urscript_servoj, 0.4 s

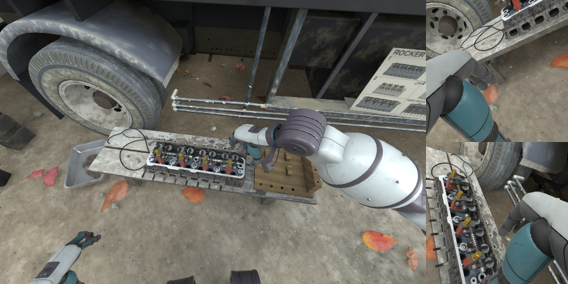R joints 55 53 -34 139 41 -76 26, 547 -145 679, 1 -1 -100, 83 55 0, 54, tips 21 7 154, 21 109 155, 9 54 93. L joints -28 31 25 135 30 -37 10, 282 423 493, 0 0 -100, -100 0 0, 119, tips 21 13 152, 30 -130 154, 6 -130 154. Torso joints 254. Base. Head -6 55. Camera 257 -7 1190, 57 -6 -82, -10 -100 0
servoj([0.9574, 0.9169, -0.5917, 2.4265, 0.7085, -1.3200, 0.4529]) # right
rq_move(138) # right
set_thumb([0.021, 0.007, 0.154]) # right
set_index([0.021, 0.109, 0.155]) # right
set_middle([0.009, 0.054, 0.093]) # right
servoj([-0.4942, 0.5362, 0.4308, 2.3521, 0.5286, -0.6485, 0.1742]) # left
rq_move(0) # left
set_thumb([0.021, 0.013, 0.152]) # left
set_index([0.030, -0.130, 0.154]) # left
set_middle([0.006, -0.130, 0.154]) # left
set_torso([0.254])
set_base([0.000, 0.000, 0.0000])
set_head([-0.1000, 0.9648])

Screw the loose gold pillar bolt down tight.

servoj([0.9632, 0.9199, -0.5872, 2.4336, 0.7215, -1.3308, 0.4565]) # right
rq_move(89) # right
set_thumb([0.021, -0.011, 0.153]) # right
set_index([0.022, 0.127, 0.154]) # right
servoj([-0.4937, 0.5362, 0.4307, 2.3524, 0.5280, -0.6499, 0.1745]) # left
